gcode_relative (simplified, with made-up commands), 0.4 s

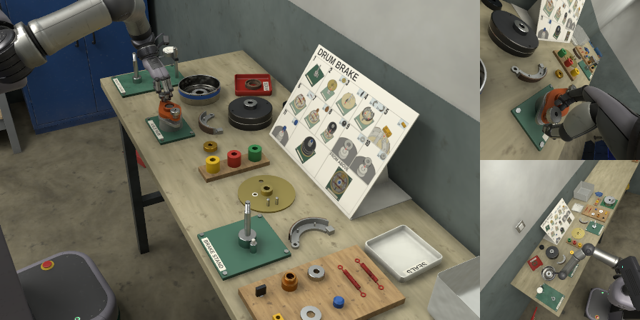R 490 -89 93, 0 0 -100, -2 -100 0, 37, tips 13 15 105, 20 64 105, 5 64 106, -9 34 56. Base. Camera -152 -1407 898, 47 66 -59, 82 -58 0

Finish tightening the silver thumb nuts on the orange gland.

G91 G1 X-0.4 Y-1.3 Z-1.2 A-0.5 B-0.3 C-3.4 S21.2
M100 (thumb) 0.0 8.1 0.0
M100 (index) 0.2 -8.4 0.1
M100 (middle) 0.8 -9.2 -0.7
